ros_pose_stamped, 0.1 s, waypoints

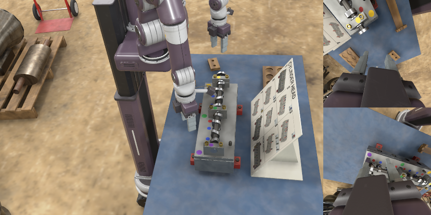R 208 -408 256, 1 0 -100, -49 87 -1, 50. L 283 65 255, 0 -1 -100, -75 66 -1, 50. Base. Camera 386 -1273 1196, -22 69 -69, 98 19 -12
right_pose: {position: {x: 0.2085, y: -0.4077, z: 0.2556}, orientation: {x: -0.253, y: 0.968, z: -0.002, w: 0.007}}
right_gripper: {position: 0.0502}
left_pose: {position: {x: 0.2829, y: 0.0648, z: 0.2553}, orientation: {x: 0.413, y: -0.911, z: 0.004, w: 0.001}}
left_gripper: {position: 0.0504}
base: {forward: 0.0000, left: 0.0000, turn_left: 0.000}

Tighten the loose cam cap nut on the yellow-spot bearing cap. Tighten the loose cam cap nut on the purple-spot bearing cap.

right_pose: {position: {x: 0.1983, y: -0.4064, z: 0.2549}, orientation: {x: -0.253, y: 0.968, z: -0.001, w: 0.002}}
left_pose: {position: {x: 0.2793, y: 0.0734, z: 0.2561}, orientation: {x: 0.413, y: -0.911, z: 0.000, w: 0.001}}
